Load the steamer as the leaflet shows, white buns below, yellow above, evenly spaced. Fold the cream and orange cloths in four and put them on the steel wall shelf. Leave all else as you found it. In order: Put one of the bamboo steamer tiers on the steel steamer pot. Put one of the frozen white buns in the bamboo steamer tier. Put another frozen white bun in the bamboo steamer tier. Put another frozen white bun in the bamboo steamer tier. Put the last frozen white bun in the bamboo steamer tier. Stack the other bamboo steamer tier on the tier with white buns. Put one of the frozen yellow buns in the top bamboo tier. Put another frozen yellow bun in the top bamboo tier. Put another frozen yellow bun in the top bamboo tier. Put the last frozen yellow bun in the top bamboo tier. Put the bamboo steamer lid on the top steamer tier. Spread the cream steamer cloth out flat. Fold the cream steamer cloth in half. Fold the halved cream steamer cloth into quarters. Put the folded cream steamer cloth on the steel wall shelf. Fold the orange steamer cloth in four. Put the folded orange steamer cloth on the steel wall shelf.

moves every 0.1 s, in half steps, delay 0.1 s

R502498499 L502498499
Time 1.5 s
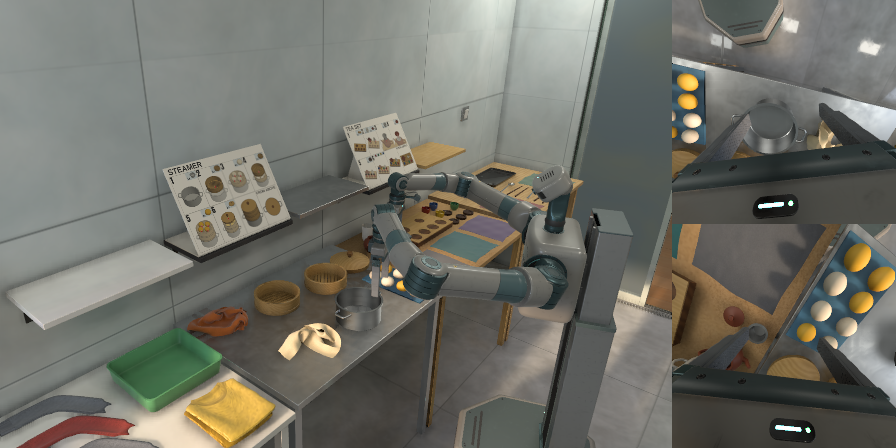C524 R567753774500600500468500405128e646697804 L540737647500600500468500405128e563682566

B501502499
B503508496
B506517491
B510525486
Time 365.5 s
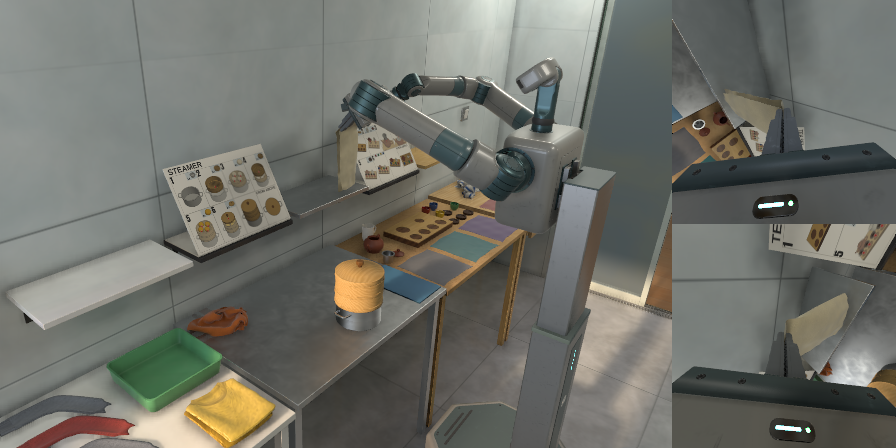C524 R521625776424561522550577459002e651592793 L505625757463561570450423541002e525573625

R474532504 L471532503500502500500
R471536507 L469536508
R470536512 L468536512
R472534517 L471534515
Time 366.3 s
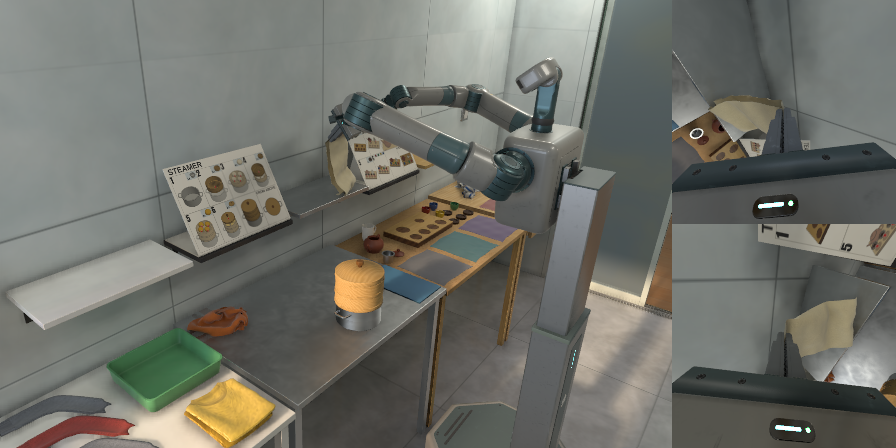C524 R510637781424561522550576459002e644600792 L495637762464561570451424542002e521582629

R472532524 L471532522e498528534
R472532524 L471532522e498532534
R473530521 L471530522e498532534
R473532521 L471532522e498534534
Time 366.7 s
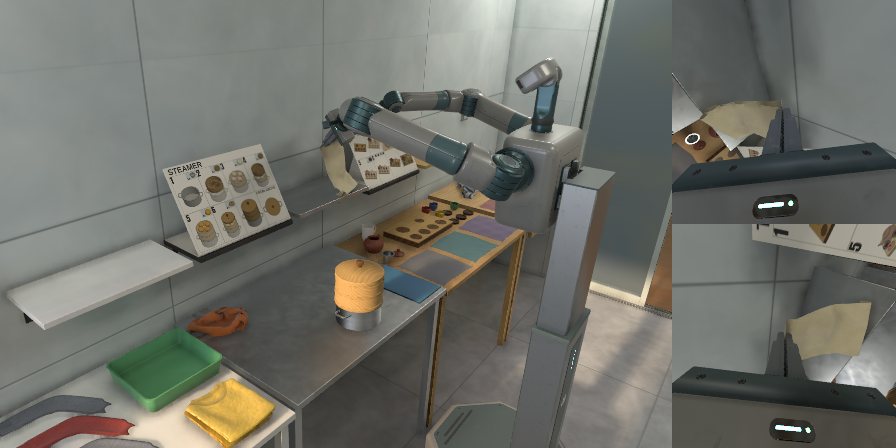C524 R505643786424561522550577459002e640604791 L489643766464561570451424541002e521586634

R474532523 L471532522e499534536
R474530523 L471532522
R474532523 L473532521
R474532523 L474532523
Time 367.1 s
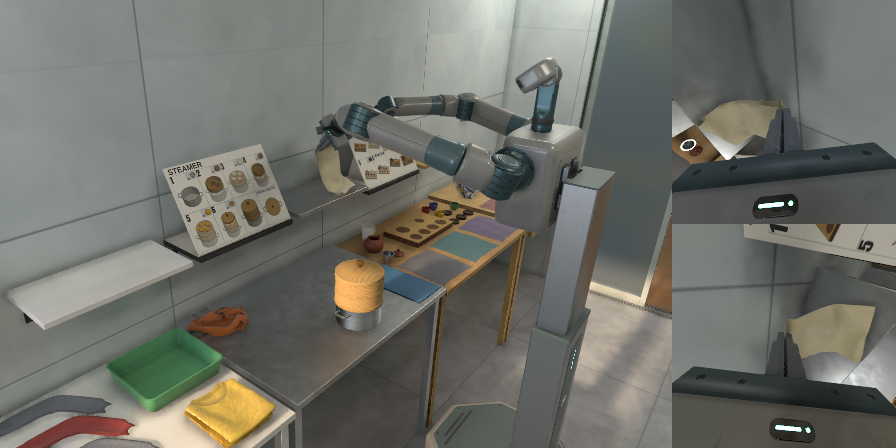C524 R500649790424561522550576459002e636608789 L484649771464561570451424542002e520591639

R474532523 L474532523
R474530523 L471532522
R474530523 L473532521
R472530524 L473532521
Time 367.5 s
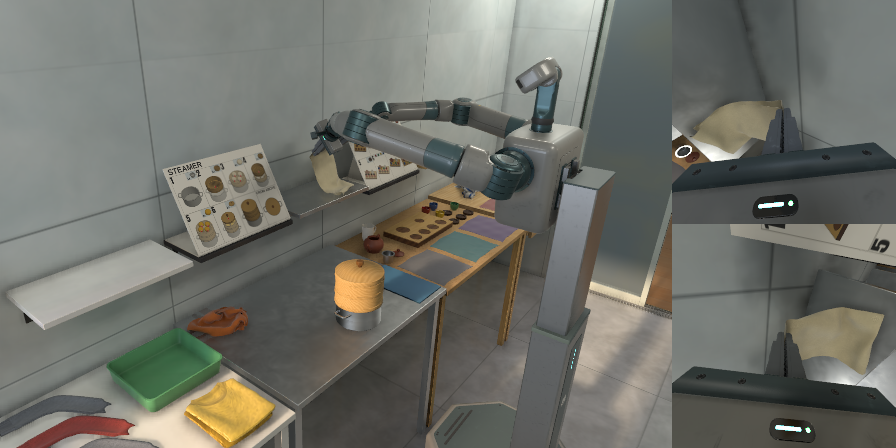C524 R494655794424561522550576459002e632613787 L478655775464561570451424542002e521597644

R474532523 L473532521
R476528522 L477530520
R481526519 L478526517
R485520513e472518477 L483520514
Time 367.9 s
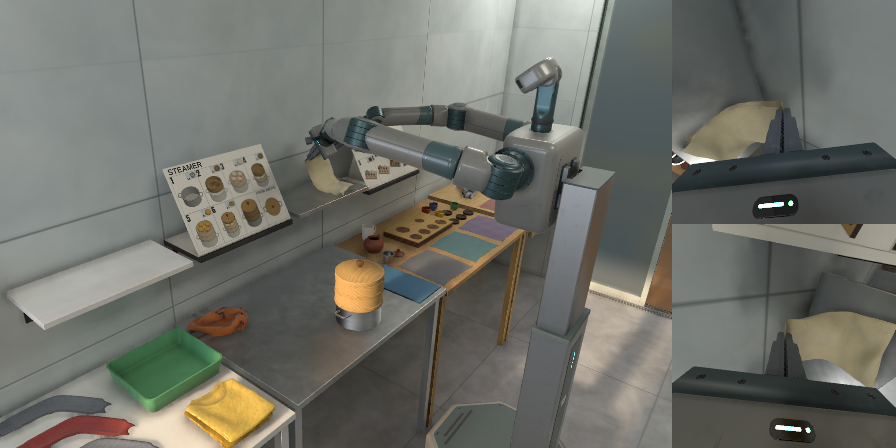C524 R489661799424561522550576459002e627617783 L473661779464561570451424542002e522604650

R490514509e477510480 L488514510
Re482506483 Le507518521
hold
hold
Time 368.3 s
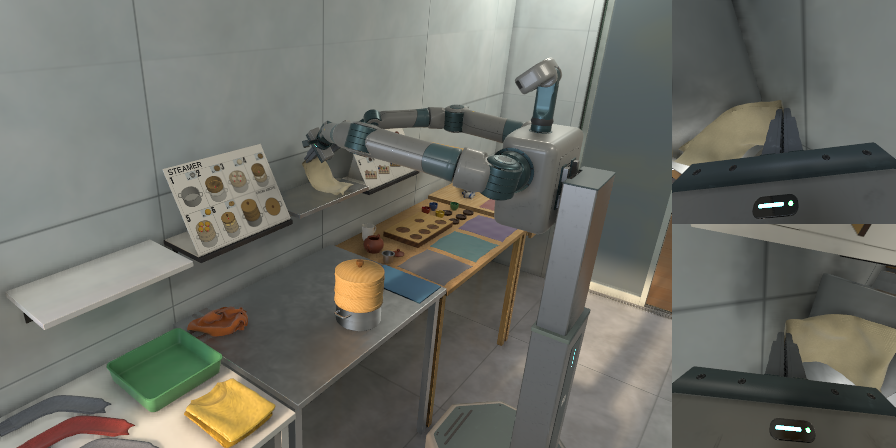C524 R487664801424561522549577459002e624619781 L471664782464561570451423541002e522608653

hold
R504498499
hold
hold
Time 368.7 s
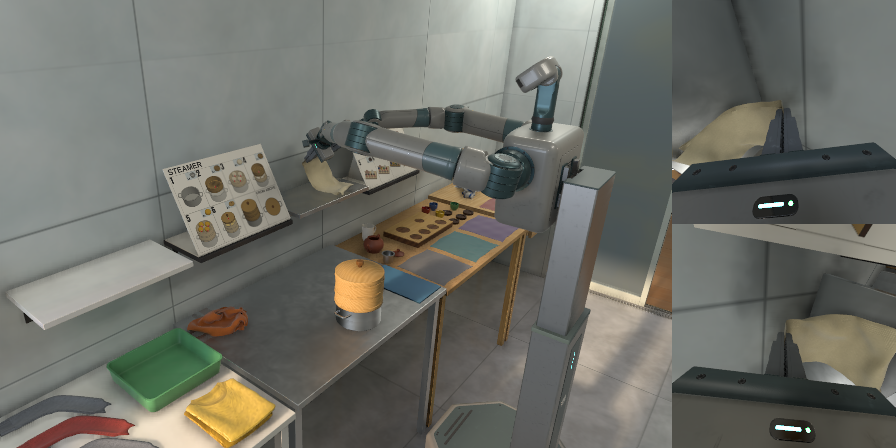C524 R487664801424561523549577459002e624619781 L471664781464561570451423541002e522607654

R509500495 L511502494500498500500
R517504493500498500500 L518504492502496499500
R527508492500494500500 L528506489500494500500
R534512489500492500500 L536508487500494500500
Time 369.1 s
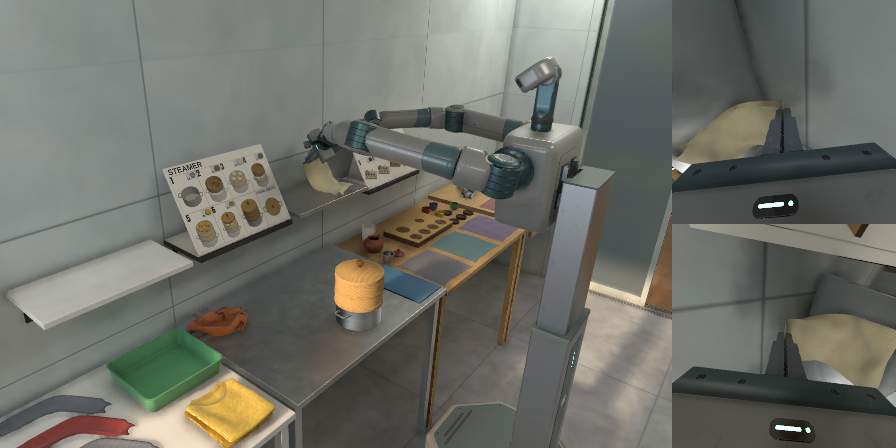C524 R488665800424561522550577459002e625619782 L472665781463561570450423540002e522607653

R538514488500492500500 L541512485500492500500e504488499
R538514488500492500500 L541514483500492500500e502492499
R536516489499492498500 L541514483500492500500e501498502
R534516489499492498500 L538514482499492498500e500500500
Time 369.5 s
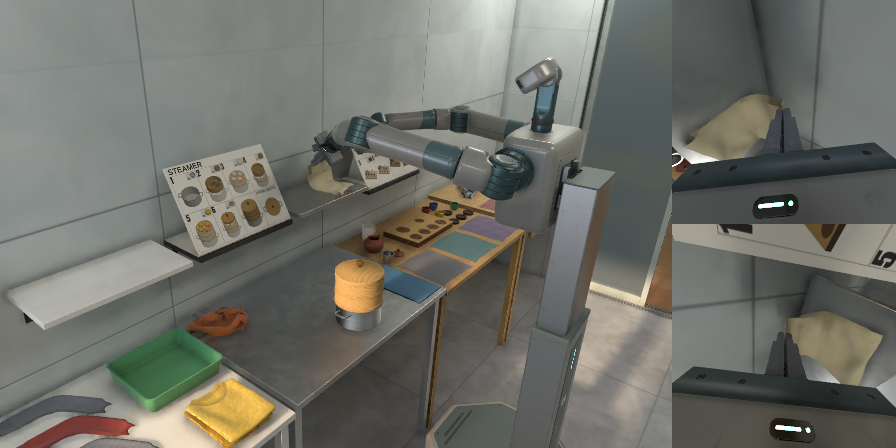C524 R494667799423561519551577462002e631620787 L478667779460560569449423538002e522604651

R534518487499492498500 L538518482499492498500
R534520487500492500500 L536520482500492500500
R534520487500492500500 L537520484498492501500
R534520487500492500500 L534520483498492501500
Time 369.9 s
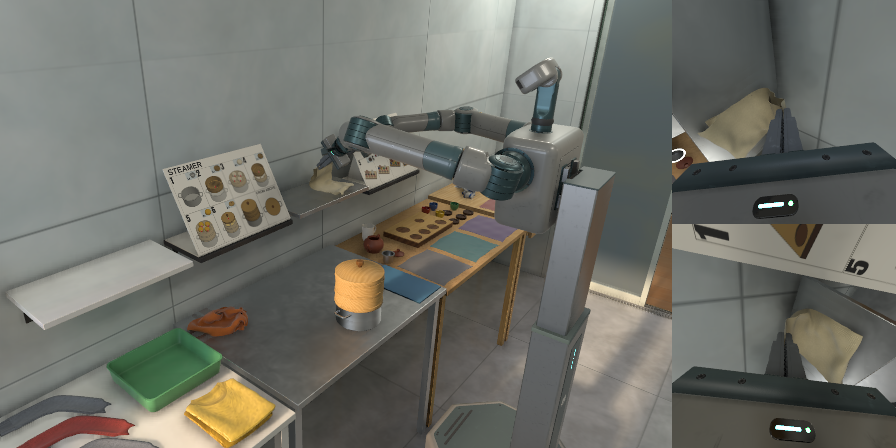C524 R499671797422561515554577465002e636622790 L484670776457561567446423535002e522603650

R531522486500492500500 L534522483500492500500
R529524487500492500500e520510510 L534524481500494500500
R527526485500492500500 L532524482500494500500
R527524485500494500500 L530522482500494500500
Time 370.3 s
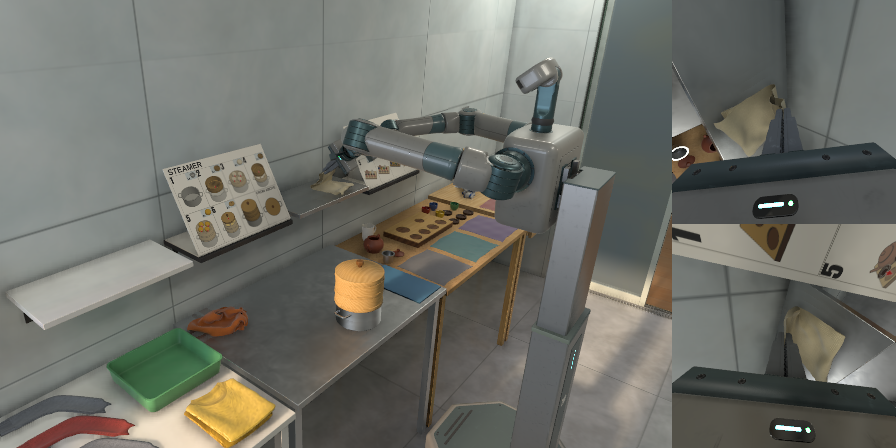C524 R504675795422561511555577467002e641624793 L490675774454561565445423533002e521605649

R527526485500494500500 L528526483500492500500
R525526486500494500500 L528528483500492500500
R524528488 L529530485
R524530488 L527530485
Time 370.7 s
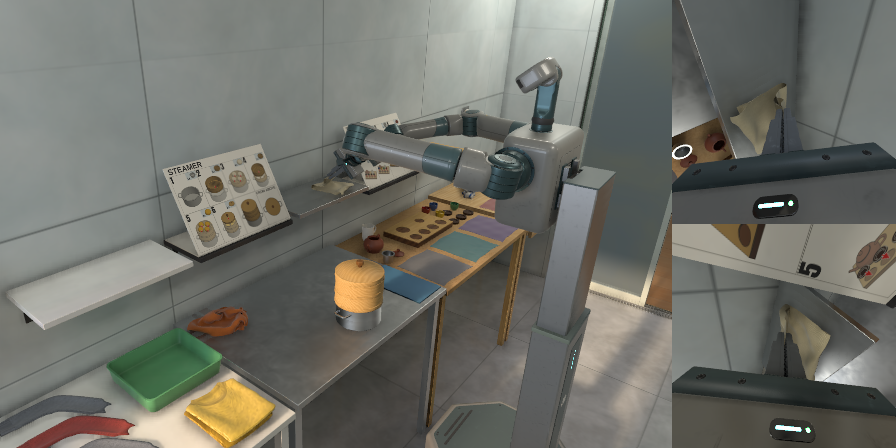C524 R508680793421561509556577469002e645626795 L495679771451561563444423531002e520608649

R522530489 L525534486500498500500
R520530490500498500500 L521534487
R518528490 L519532488500498500500
R516526491 L517528488e502516508
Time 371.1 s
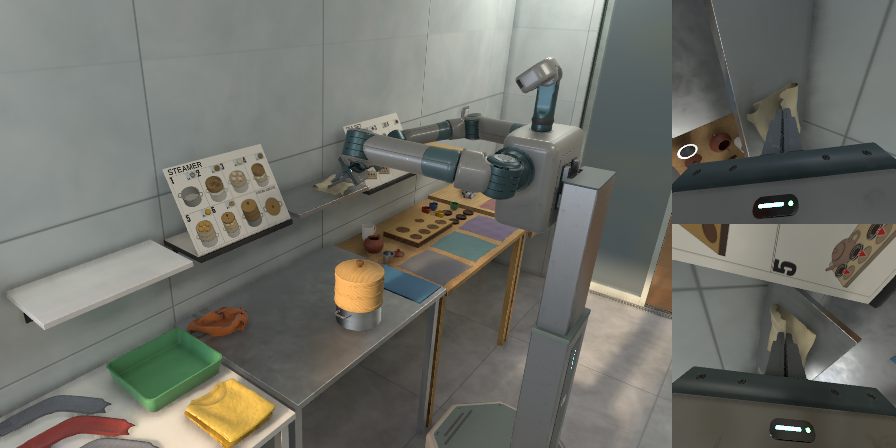C524 R511686791421561508556577470002e648630796 L499685769451561562443423530002e520612649

R512520492 L514522491e503514510
R510514493 L510514493500498500500
R506506494 L506508494
hold
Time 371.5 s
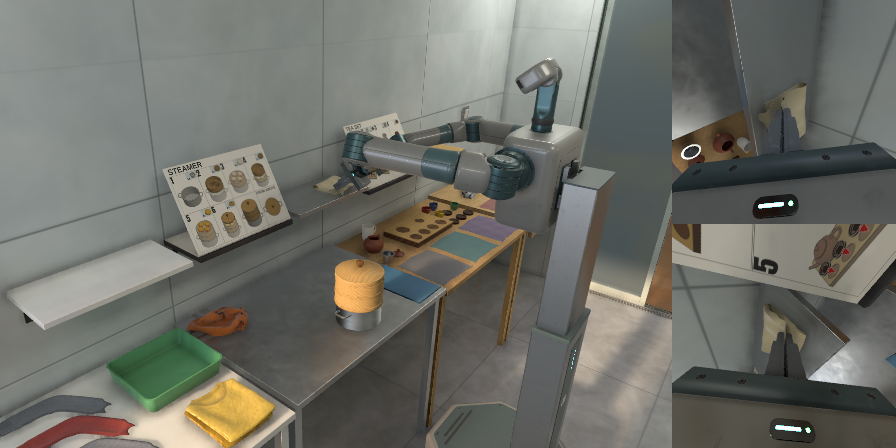C524 R513690790421561507556577470002e650633797 L501690768450561562443423529002e520615649

R503500497
R503498497500498500500
hold
hold
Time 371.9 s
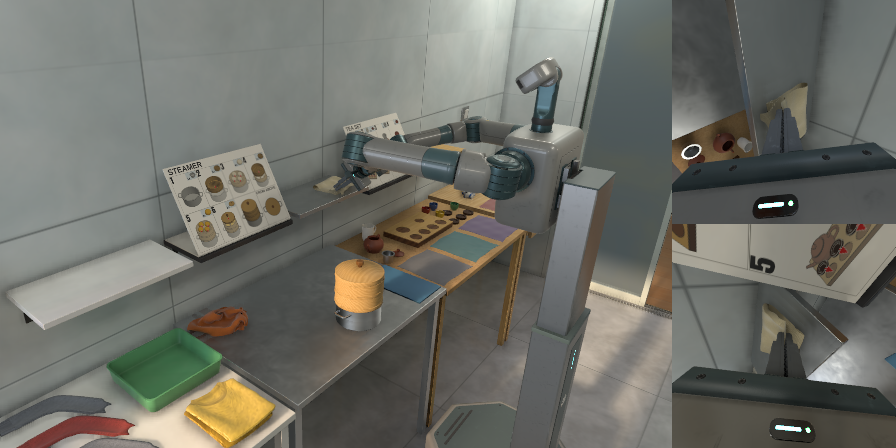C524 R513690790421561507557577470002e650633797 L501690768450561562443423529002e520615649

hold
R501498497500500500513 L501498497500500500513
hold
hold
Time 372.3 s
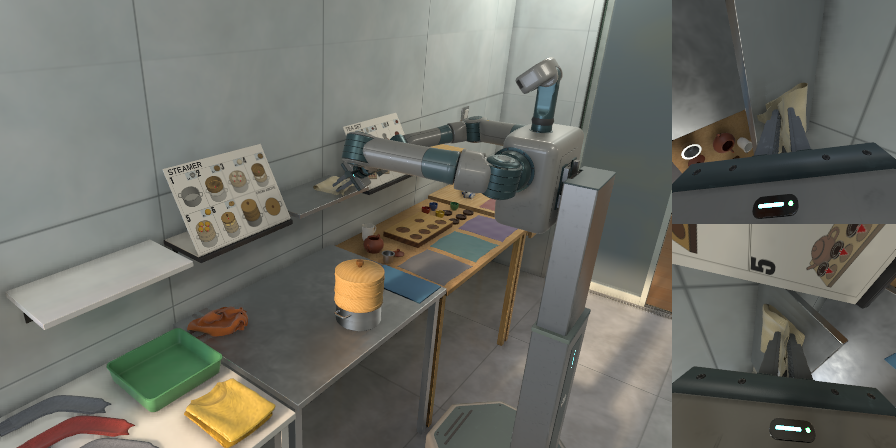C524 R513690791421561507557577470015e650633797 L501690768450561562443423529015e520615649

hold
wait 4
R514494491 L511494488
R527492487 L520490477
R545486482 L532484463
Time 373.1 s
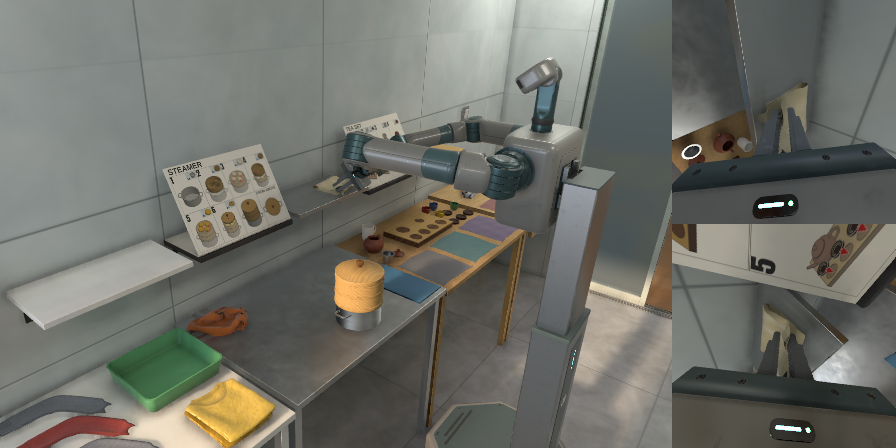C524 R513690790421561506557577470015e650633797 L502690768450561562443423530015e520615649

R554480479 L540478454
R559472475 L541470449
R557466476 L536464449e493470471
R555464474 L532462448
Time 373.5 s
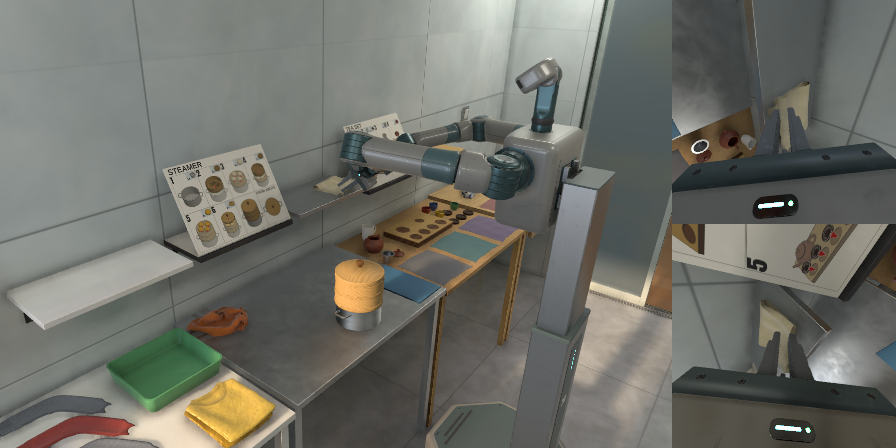C524 R522687787421561507557577470015e658633800 L507687761450561562443423529015e518613644

R553464475e533474513 L529464447
R554468470e533480511 L530470442
R555472468 L531474440
R558480463 L533480437
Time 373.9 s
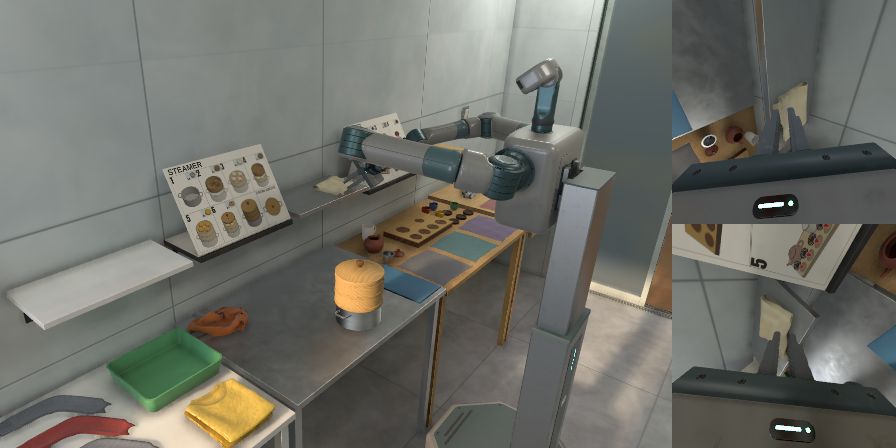C524 R532680782421561507556577470015e667629803 L513680751450561562443423529015e516607635

R558486463 L533486437
R558486463 L533488437
R558486463 L533488437
R558486463 L532488435
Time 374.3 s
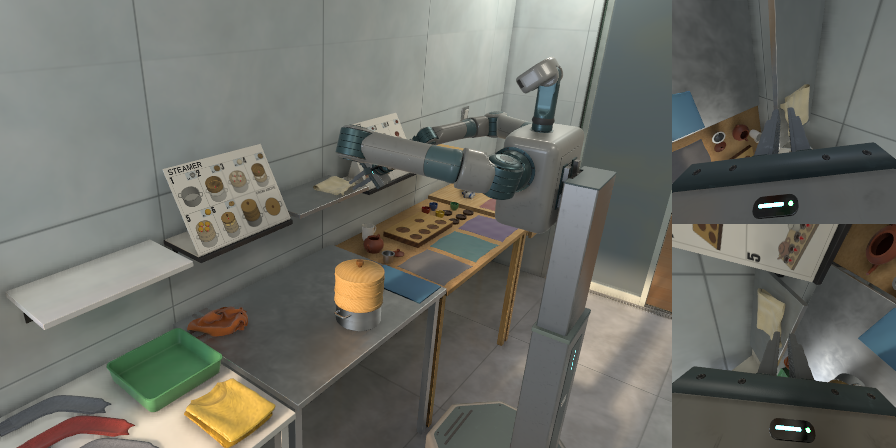C524 R542678776421561507557577470015e675629805 L519678740450561562443423529015e514606628

R557488461 L533486437e495492464
R552488465 L529488440e499490471
R547490468 L527490447
R538490475 L522492457
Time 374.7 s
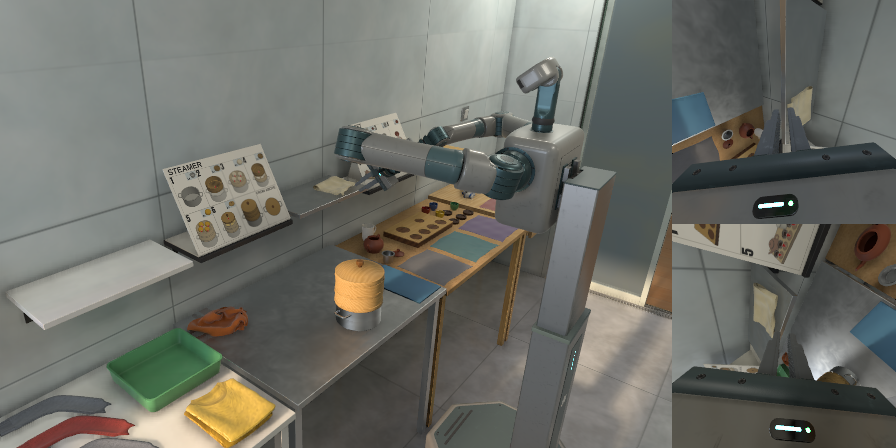C524 R551676770421561507557577470015e680630806 L524676729450561562443423529015e513604622

R529492480 L518492469
L510496480
R508498493
Re496492499
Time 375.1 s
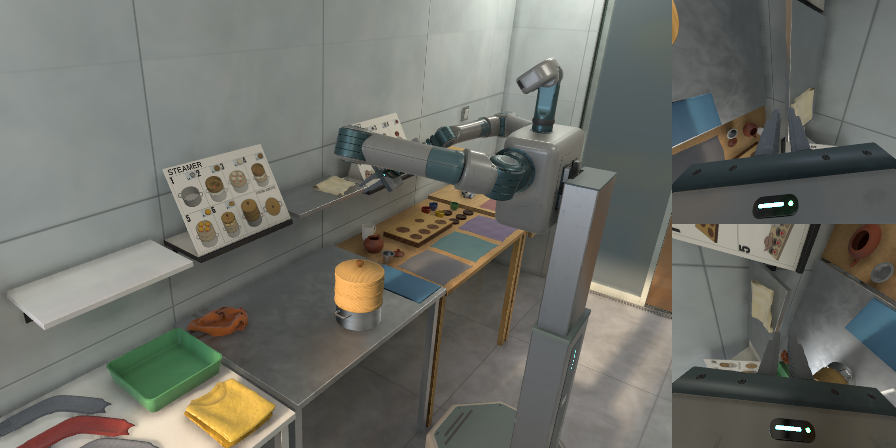C524 R556675767421561507557577470015e682630806 L527675725450561562443423529015e513604619

hold
hold
hold
hold
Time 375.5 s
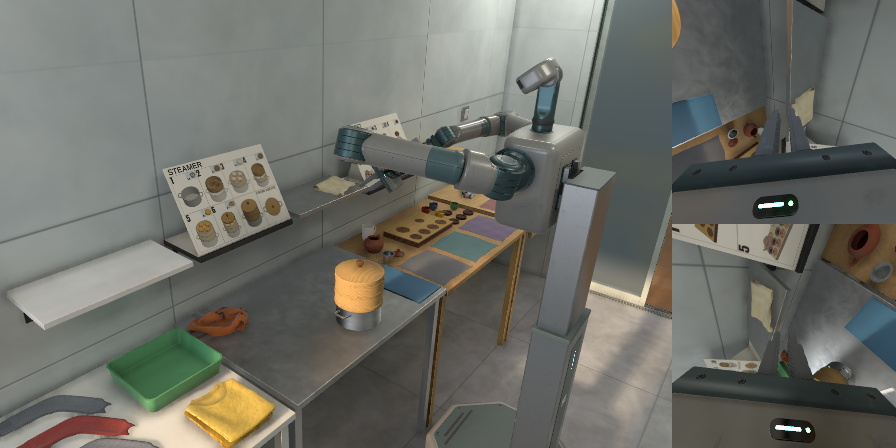C524 R556675767421561507557577470015e682629806 L527675724450561562443423529015e513604619

B501505499
B503514496
B505526493
L493500492 B507536491
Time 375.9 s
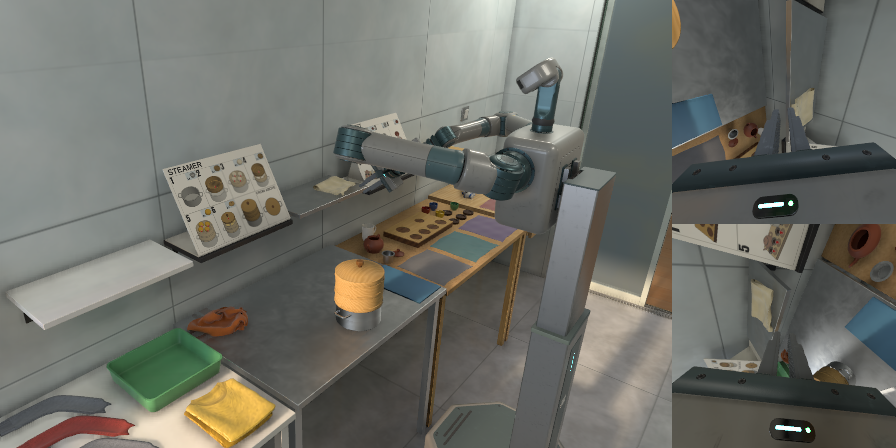C524 R556675767421561507556577469015e681629804 L526675724450561562443423530015e511604618

B509545490
B511552488
B513559486
B513563484
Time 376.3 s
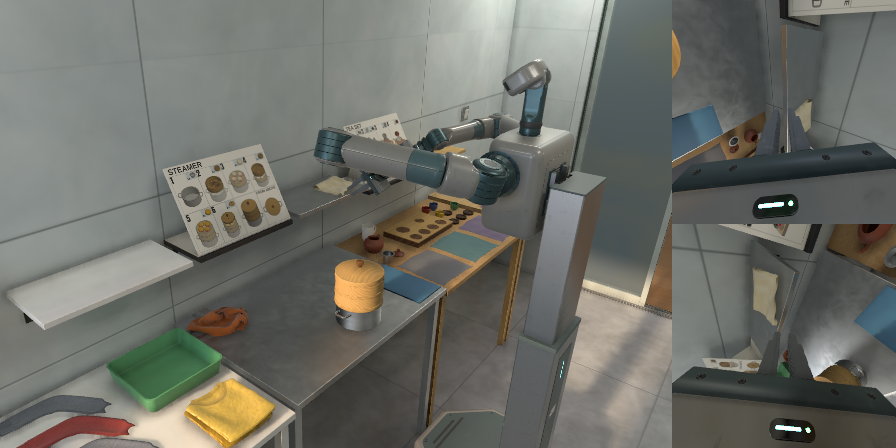C524 R544675758421561509556577468015e671629792 L513675716452561563444423531015e495604611

B513565483
B514565484
B514565484
B513563485
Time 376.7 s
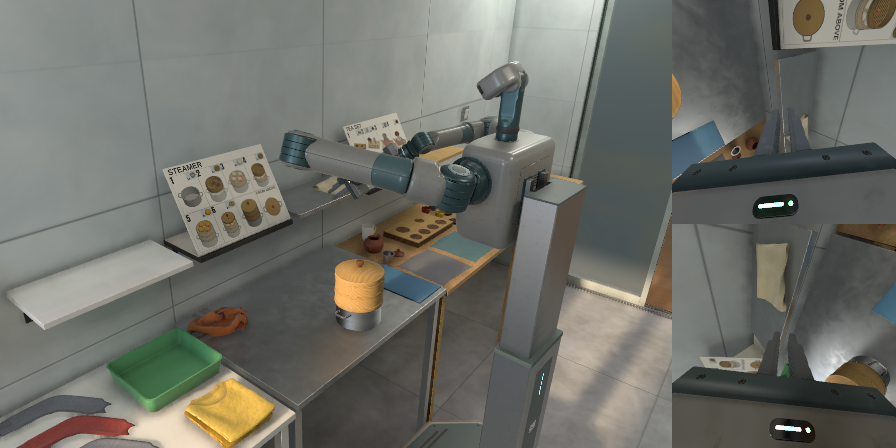C524 R528675746422561513554577465015e657629774 L495675706455561566446423534015e472604602

B512558486
B511551488
B509544489
R508498504500500500500 B507535491
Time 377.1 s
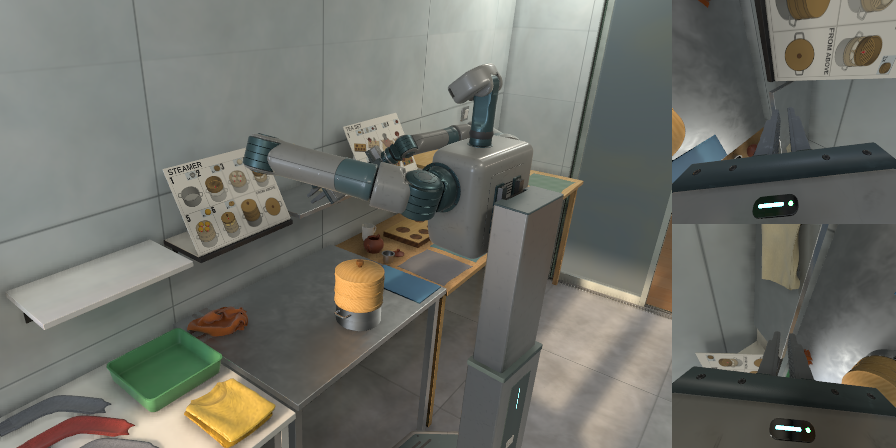C524 R509675734423561517553577463015e639629756 L475675696459561568447423536015e446604593

B505525494
B502514497
hold
R508498499
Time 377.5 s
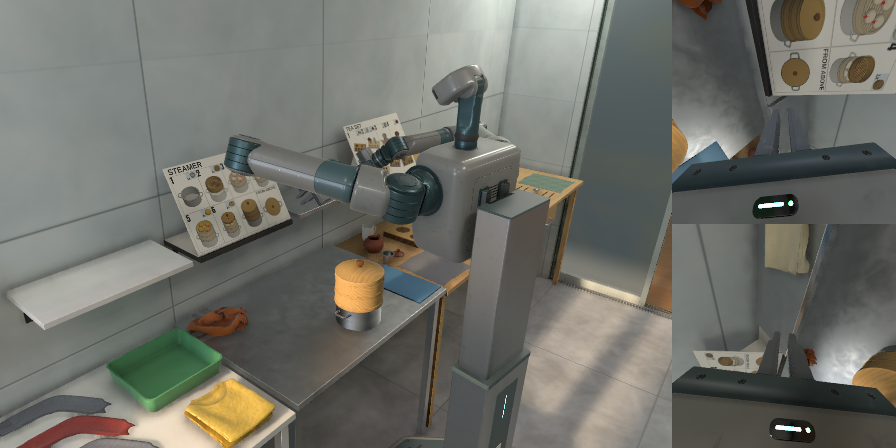C524 R504675731423561518552576462015e635628751 L469675693460561568448423537015e440604592

hold
hold
hold
hold
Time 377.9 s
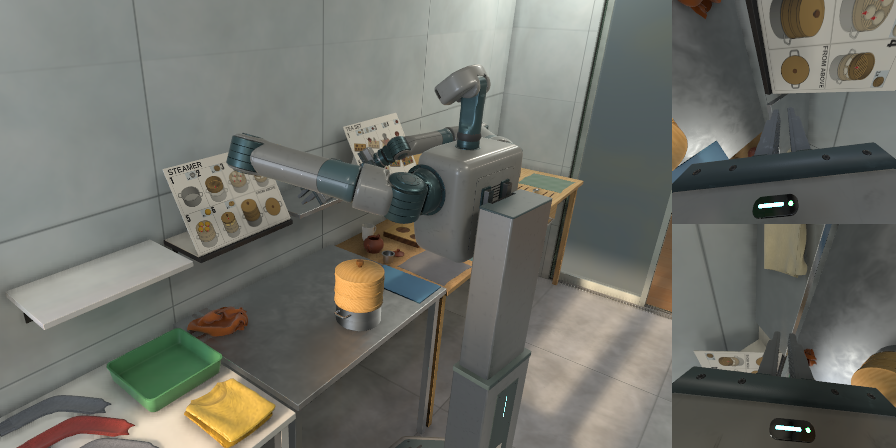C524 R505675732423561518552577462015e635628751 L470675694459561568448423538015e440604591

hold
hold
hold
hold
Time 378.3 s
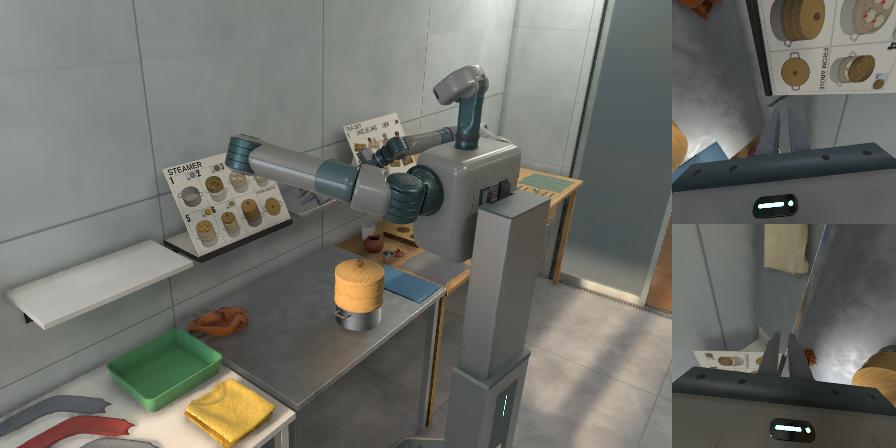C524 R504675731423561518552577462015e635628751 L469675693460561568448423537015e440604591

hold
hold
hold
R501504497 L501504497
R501514497e496518501 L501514497e500518500
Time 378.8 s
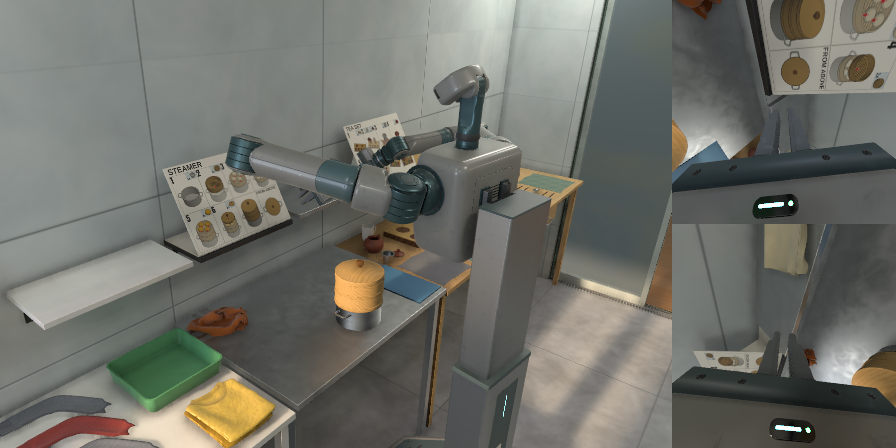C524 R505675731423561518552577462015e635629751 L469675693460561568448423537015e440604591

R501530497e496534501 L501530497e500534500
R501546497e496548501 L501546497e500550500
R501556497e497558499 L501556497e499560503
R501560497e497558499 L501560497e499562503
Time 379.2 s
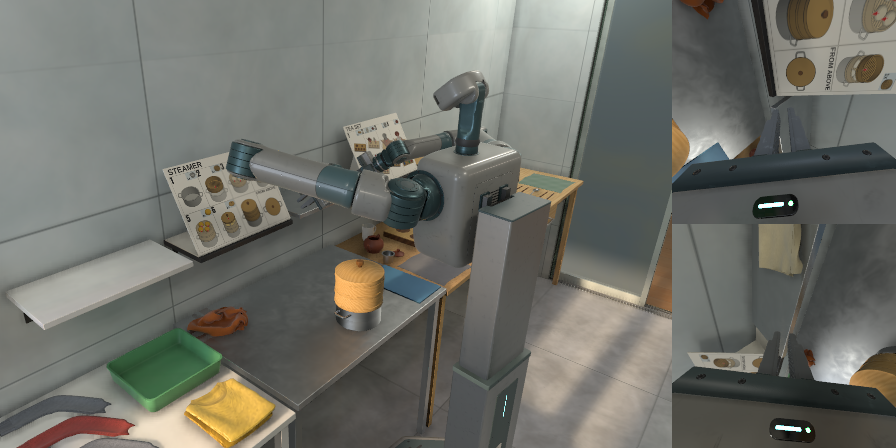C524 R505680731423561518552577462015e635633751 L469680693460561568448423538015e440608591

R501554497e497556499 L501554497e499558503
R501546497e496548501 L501548497e501550502
R501546497e496550501 L501548497e500550500
R501552497e496554501 L501552497e500554500
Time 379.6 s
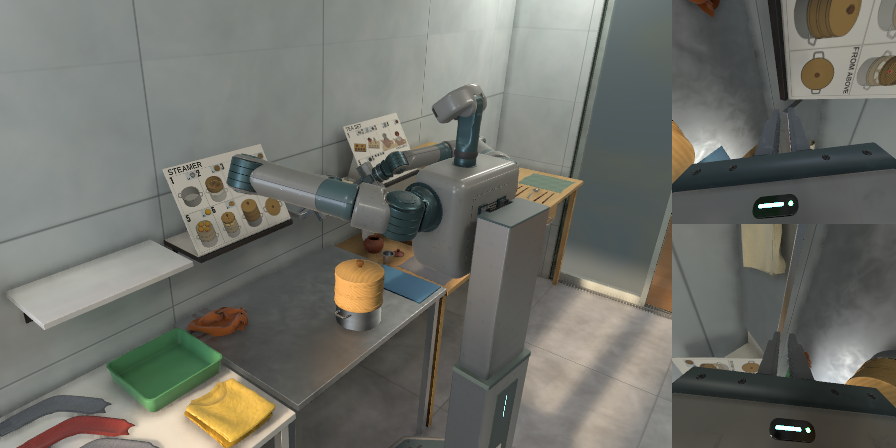C524 R505690731423561518552577462015e635643751 L469690693460561568448423537015e440619592

R501554497e496558499 L501554497e500558500
R499554498e496558499 L501552497e500558500
R501552497e496556501 L501552497e500556500
R501552497e498556501 L501552497e500556500
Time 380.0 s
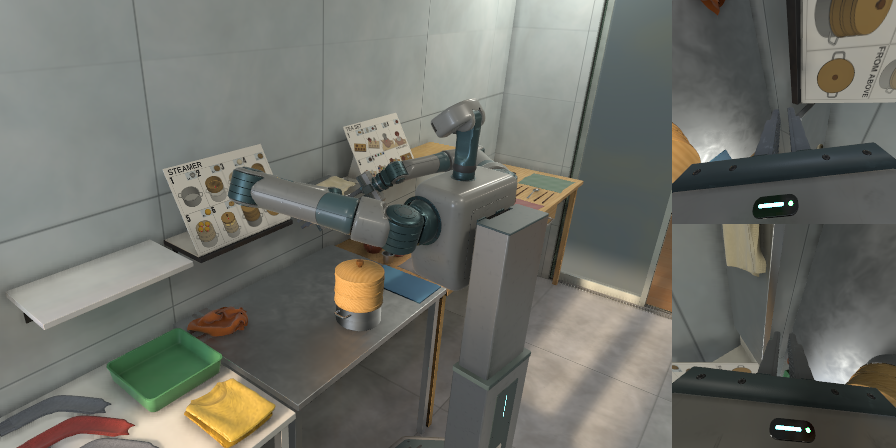C524 R505701731423561518552577462015e635655751 L469701693460561568448423537015e440630592

R501548497e498554501 L501550497e500554500
R501538497e498546501 L501540497e502546499
R501524497 L501524497
hold
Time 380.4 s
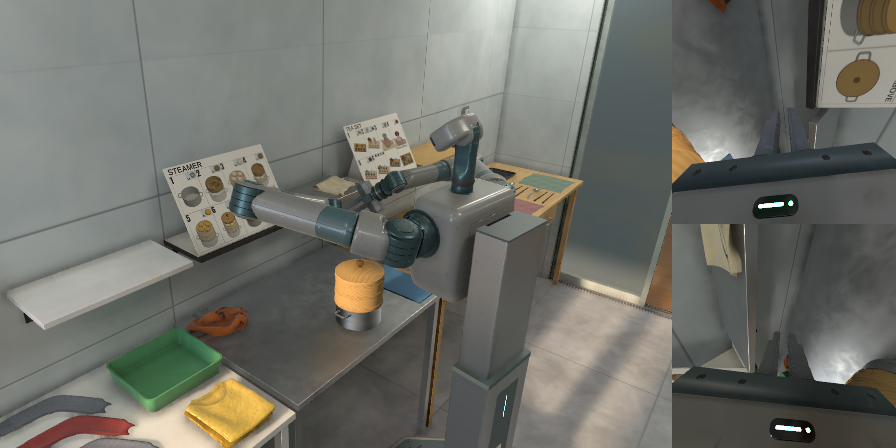C524 R505708731423561518552577462015e635662751 L469708693460561568448423538015e440637591

hold
hold
R501500497 L501500497
hold
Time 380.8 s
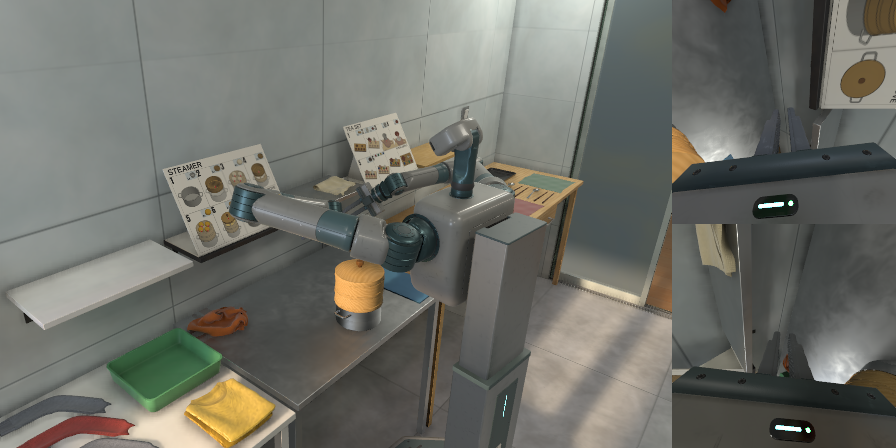C524 R505710731423561518552577462015e635663751 L470710693460561568448423537015e440639591

hold
L486512490499494503519
L468526479497490505500
L445546467496482508500
L430558459496478508500
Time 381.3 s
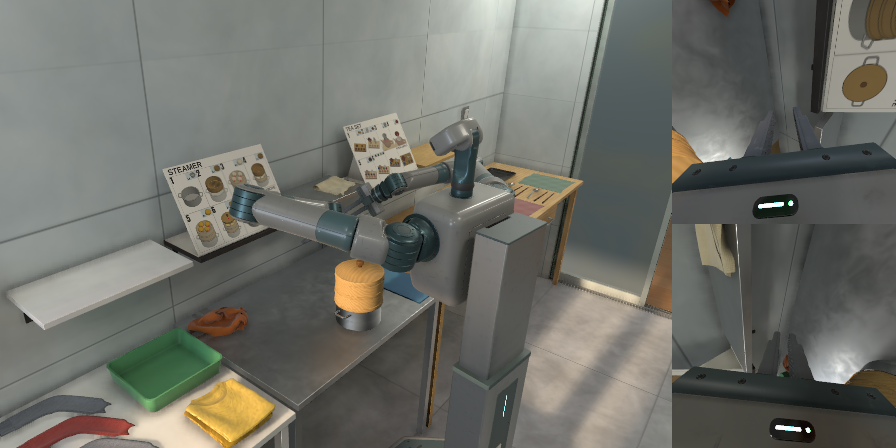C524 R505710731423561518552577462015e635663751 L467712692457561567448423537034e440640591

L422568453495474510500e492542494
L420570452493472511500
L420568452493472513500
L422568451493472513500
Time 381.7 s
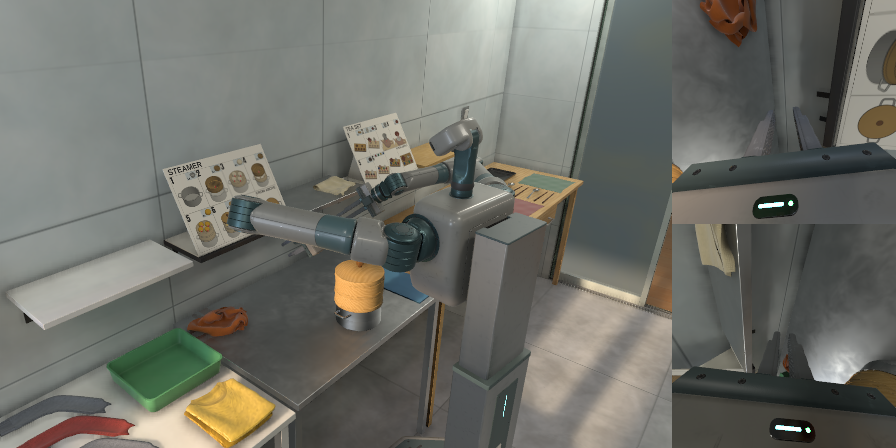C524 R505710731423561518552577462015e635663751 L454723685445560558447421532034e439647590

L421568449493472513500e495548497
L421568449495472510500e498544501
L422568451495472510500
L424570457493470511500
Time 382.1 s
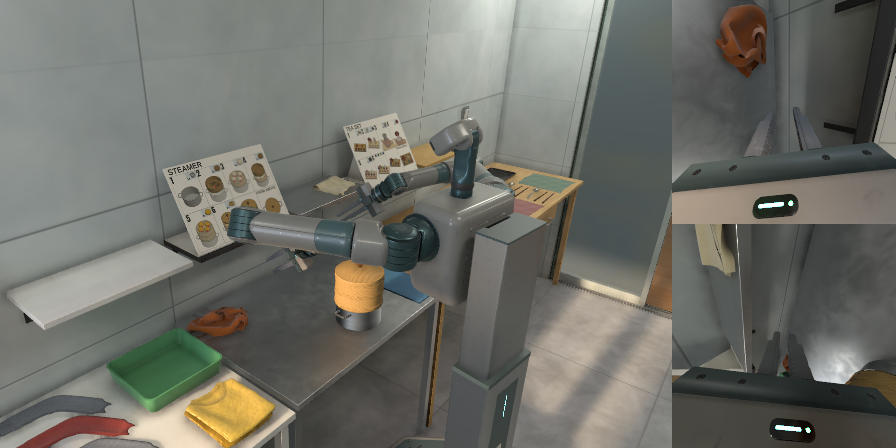C524 R505710731423561518552577462015e635663751 L440735677432558545448419526034e438655589

L430568465493468513500
L437564474495466512500
L448556483499464509500e518552549
L457550489501460508500
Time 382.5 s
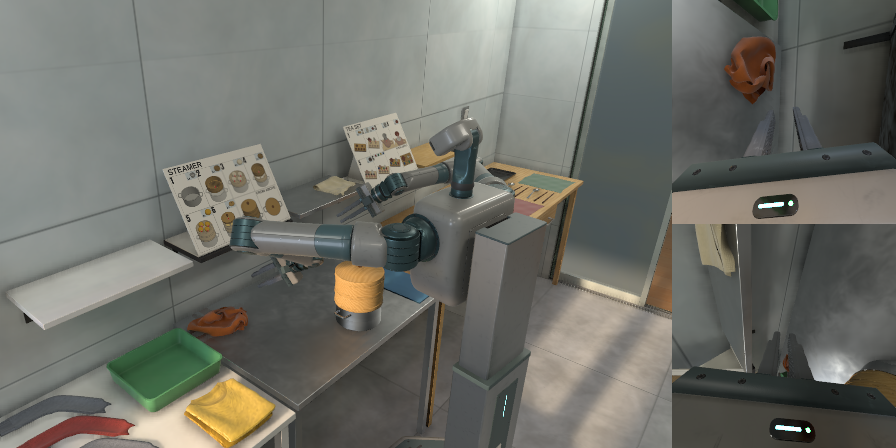C524 R505710731423561518552577462015e635663751 L426749670420554527449416518034e440667594

L464546492501460508500
L467548496501458508500
L468546500501460508500
L469546501500460506500
